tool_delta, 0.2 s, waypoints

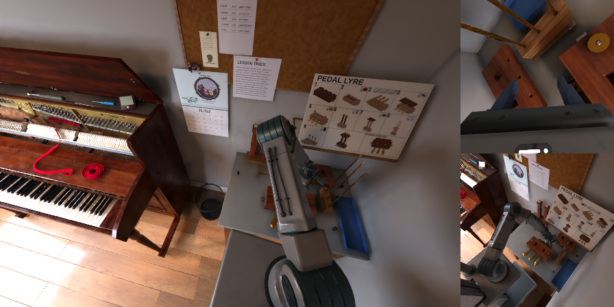R 458 812 474, 51 86 7, -63 43 -65, 71. Base. Camera 921, 0 76 65, 100 0 0

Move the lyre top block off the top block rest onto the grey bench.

R479485517509513477500
